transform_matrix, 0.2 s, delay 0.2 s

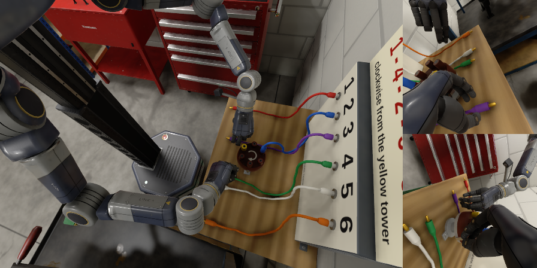R 519 -125 919, 53 23 -82, -27 96 9, 0, tips 15 41 125, 24 51 125, 6 51 125, -10 40 66, -21 39 60. L 492 59 849, -8 -2 -100, -18 98 0, 27, tips 15 -25 125, 24 -68 126, 6 -68 125, -10 -40 66, -21 -39 59. Base. Camera 546 -274 1586, -24 37 -90, 95 30 -13
right matrix: -0.804 -0.271 0.529 0.519 -0.171 0.958 0.231 -0.125 -0.569 0.095 -0.817 0.919; gripper: 0.000; thumb: 0.015 0.041 0.125; index: 0.024 0.051 0.125; middle: 0.006 0.051 0.125; ring: -0.010 0.040 0.066; little: -0.021 0.039 0.060
left matrix: -0.980 -0.182 -0.083 0.492 -0.181 0.983 -0.016 0.059 0.084 0.000 -0.996 0.849; gripper: 0.027; thumb: 0.015 -0.025 0.125; index: 0.024 -0.068 0.126; middle: 0.006 -0.068 0.125; ring: -0.010 -0.040 0.066; little: -0.021 -0.039 0.059
base: 0.000 0.000 0.000

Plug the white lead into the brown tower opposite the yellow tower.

right matrix: -0.901 -0.215 0.376 0.512 -0.168 0.974 0.154 -0.132 -0.400 0.076 -0.913 0.899; gripper: 0.012; thumb: 0.015 0.028 0.125; index: 0.025 0.066 0.126; middle: 0.006 0.066 0.126
left matrix: -0.980 -0.181 -0.082 0.492 -0.180 0.984 -0.014 0.059 0.083 0.001 -0.997 0.849; gripper: 0.028; middle: 0.006 -0.068 0.126; ring: -0.010 -0.040 0.065
